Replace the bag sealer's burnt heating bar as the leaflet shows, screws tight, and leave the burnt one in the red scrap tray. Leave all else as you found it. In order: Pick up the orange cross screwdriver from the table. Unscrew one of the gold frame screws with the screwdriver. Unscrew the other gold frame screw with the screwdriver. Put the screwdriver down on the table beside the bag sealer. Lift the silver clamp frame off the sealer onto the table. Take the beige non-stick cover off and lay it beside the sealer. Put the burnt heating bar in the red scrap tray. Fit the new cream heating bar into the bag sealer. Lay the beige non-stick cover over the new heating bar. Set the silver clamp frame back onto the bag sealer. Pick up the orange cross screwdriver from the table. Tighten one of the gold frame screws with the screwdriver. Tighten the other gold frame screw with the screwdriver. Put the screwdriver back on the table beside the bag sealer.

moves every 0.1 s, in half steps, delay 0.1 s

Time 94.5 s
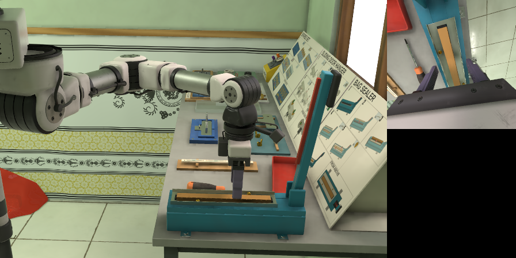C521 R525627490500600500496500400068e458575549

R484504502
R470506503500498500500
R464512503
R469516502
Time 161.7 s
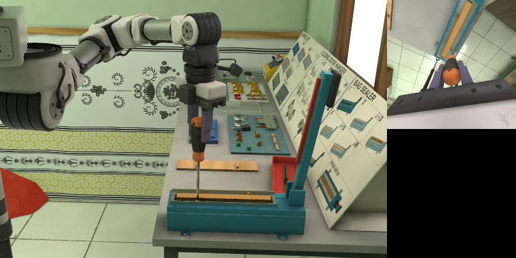C521 R503593485501600501545500411032e445550552

R499506496499626502500e504510501
R497506497499626502500e501498498
R495506497499628502500e502510501
R495506497499626502500e498500500
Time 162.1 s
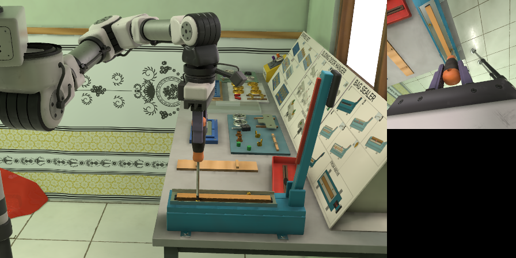C521 R503594485501600501460501408032e445551552

R496506499499626502500e504510499
R496506499499626502500e500498498
R496506499499628502500e500502500
R496506499500626502500e498498500
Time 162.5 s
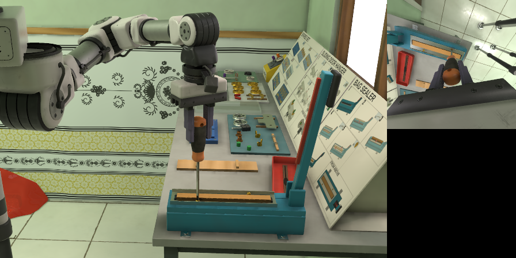C521 R503594485501600500404501472032e444551552

R496506501500626502500e502506500
R496506501500626502500e501500498
R497506503500626502500e502506500
R497506503500626502500e498500500
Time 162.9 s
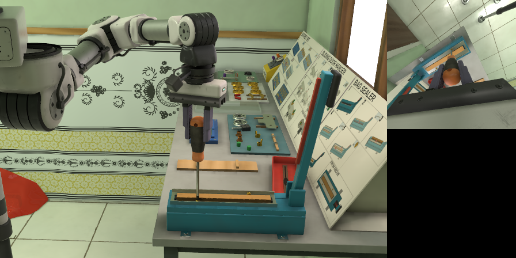C521 R502594485501600500417501556032e444551552

R499506502500628502500e500506502
R499506502500628502500e500500500
R500506502500618502500
R500506502500578502500
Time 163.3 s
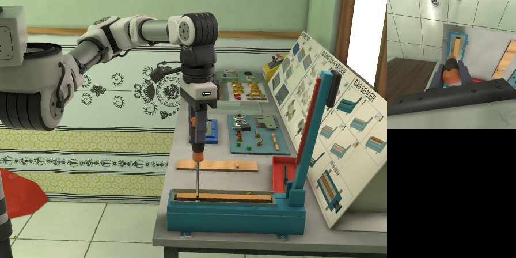C521 R502594485501600500490500599032e444552553

hold
hold
hold
R500496500e494482500
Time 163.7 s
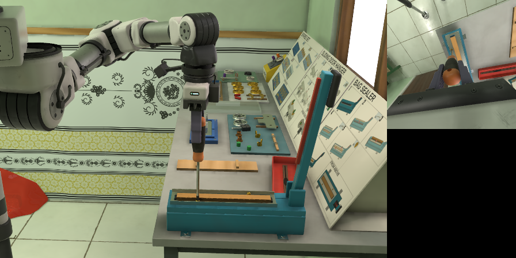C521 R502594485500600500513500599032e445554553

R500488500500492500500e489468497
R500488498500452500500e484454494
R500492498500408500500e481446490
R500498498500382502500e479440489
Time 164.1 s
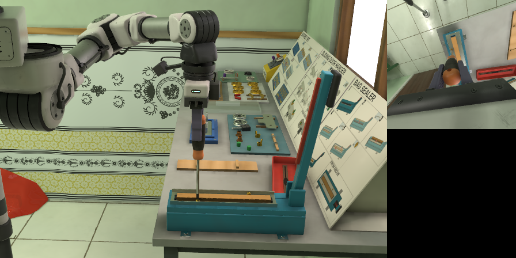C521 R502592485500600500492500600032e442546552

R500500498500376500500
R501500498500374500500e487462491
R502498500500374500500e498492499
R502498500500376500500e502504501
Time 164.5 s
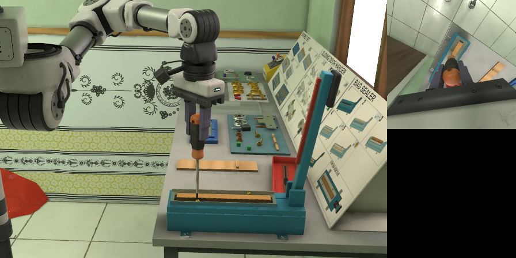C521 R502592484500600500419500558032e440538550

R502500500500376500500e500500500
R502500500500376500500e502500500
R502500500500376500500e502502500
R502500501500376500500e502506501
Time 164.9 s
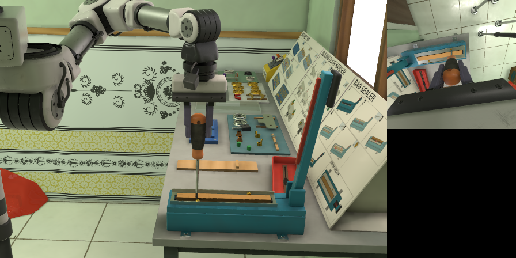C521 R502592484500600500403500475032e440538550

R502500501500374500500e502504500
R502500501500374500500e500496498
R502500501500376502500e500498500
R501498504500376502500e498494499
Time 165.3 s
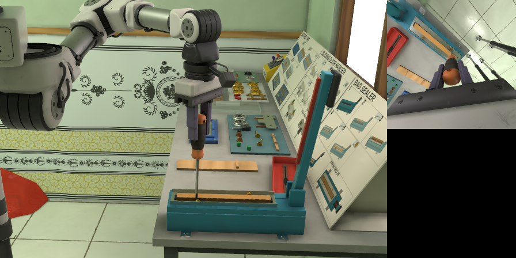C521 R503592485500600500457500410032e440538550

R500500502500376500500e498500500
R499500502502374500500e498500500
R499500502502374500500e498498499
R499500502500374502500e498500500
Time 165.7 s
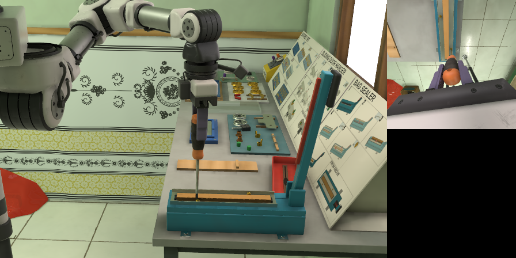C521 R503592485500600500542500409032e440538550

R499500502500376500500e498502500
R498502500500376500500e500504502
R498504500500384502500
R498508500500424502500e495484495
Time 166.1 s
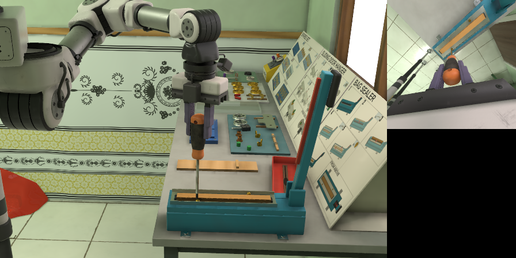C521 R503592485500600500596500473032e439537550

R500512500500476500500
R500510500500542500500
R502510500500594500500
R503510497498622500500
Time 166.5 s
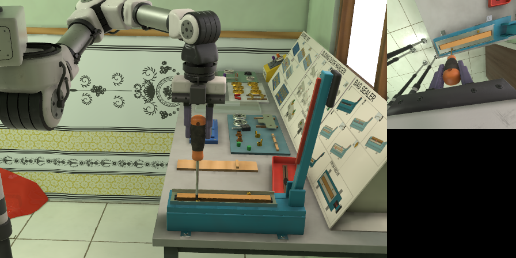C521 R503593486500600500597500476032e440540550

R501510498498626500500e517546510
R501510498498628500500e517550510
R501510496498628500500
R501510496498628500500e512534505
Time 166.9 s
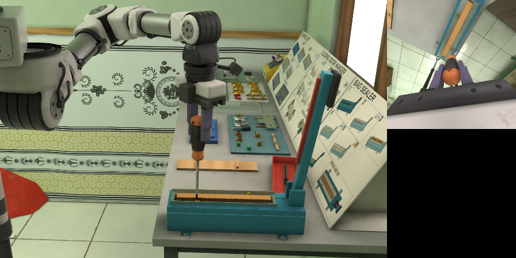C521 R503593485500600501545501411032e445548552

R499510496496628501500e505522503
R497510497496628501500e498506500
R497510497497628503500e504514501
R497510497497628503500e500506500
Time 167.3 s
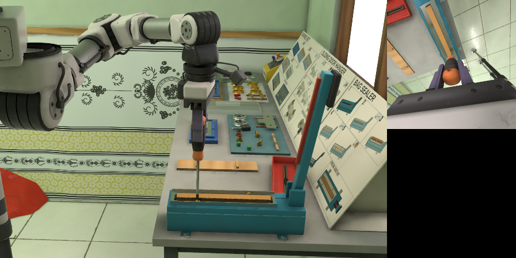C521 R503593485501600501460502408032e445550552

R497510497499628502500e502512501
R495510497499628502500e498502500
R495510497499628504500e503512503
R496510499499628504500e499504502
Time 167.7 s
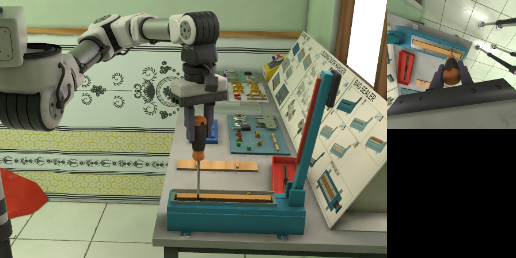C521 R503593485502600501404502472032e445550552

R496510499499628504500e503514503
R494510501499628504500e498502500
R494510501501628504500e500506502
R496510501501628504500e496494501
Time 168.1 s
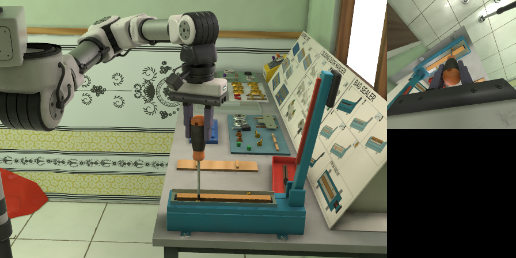C521 R502593485502600500417501556032e444551552

R497510503501628504500e502506501
R497510503501626504500e498496500
R497510503500620502500e502510501
R499510502502580501500
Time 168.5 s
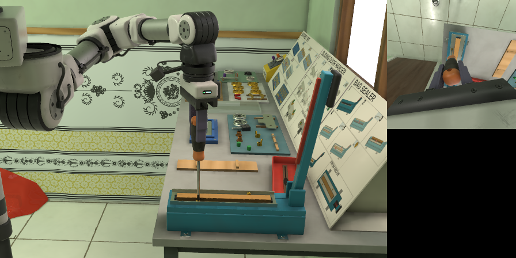C521 R502593485501600499489501599032e444551553

hold
hold
R498510500500502502500
hold
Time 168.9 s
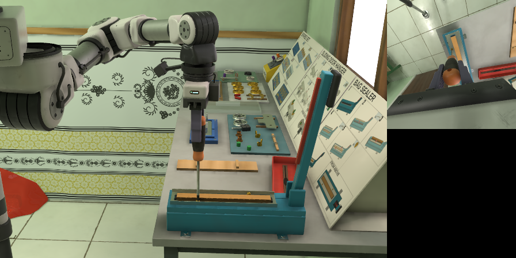C521 R502593485501600499513500599032e444552553

R498506500
R500498500
R500492500500476502500
R500492500500430502500
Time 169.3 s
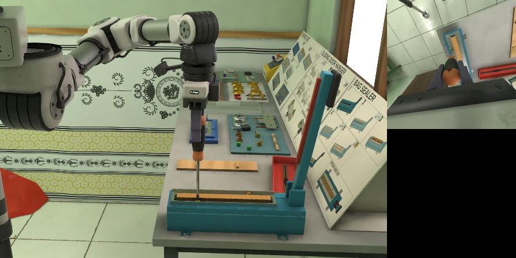C521 R502593485500600500508500600032e444551552

R500496498502392501500
R500500498500376500500
R501500498500374500500e476438485
R502500500500376500500e487466491
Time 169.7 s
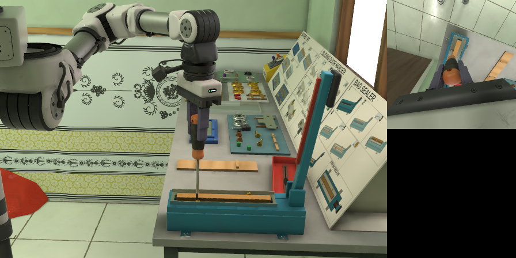C521 R502592485500600500433500575032e441540550

R502498500500376500500e497484495
R502500500500376500500e500500500
R502500500500374500500e502500500
R502500500500374500500e500496498
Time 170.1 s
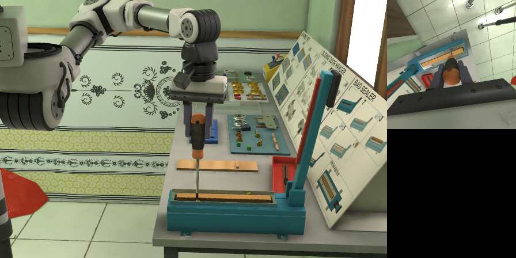C521 R502592485500600500400500497032e440538550

R502500500500376500500e502500500
R502500501500376502500e502500500
R502500501500376500500e502502500
R502500501502374500500e502504501
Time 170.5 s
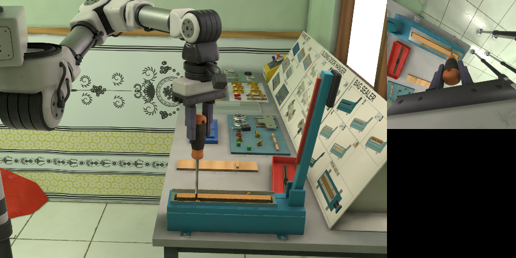C521 R503592485500600500438500421032e440538550

R500500502502374500500e498496499
R500498502500376502500e500500500
R499498504500376500500e496496499
R499500502500376500500e498502500
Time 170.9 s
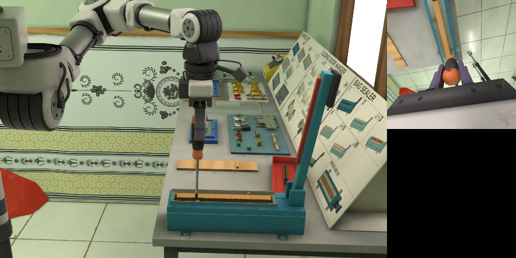C521 R503592485500600500521500402032e440538550

R499500502500374500500e500500498
R499500502500374502500e498500500
R499500502500376502500e500506502
R498504500500376500500e496496499
